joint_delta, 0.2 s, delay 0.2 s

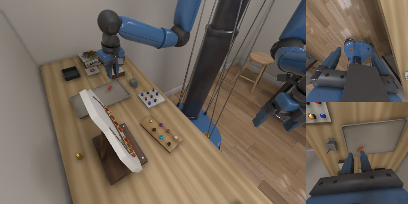R joints 53 0 113 -9 -109 75, 272 -523 114, -7 -14 -99, 75 -66 4, 23. L joints -18 7 106 0 -114 18, 451 96 121, 0 0 -100, 0 -100 0, 94. Torso joints 802. Base. Camera 773 -291 509, -67 -6 -74, -13 99 4

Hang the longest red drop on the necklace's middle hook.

R613538384575541793500 B500500500
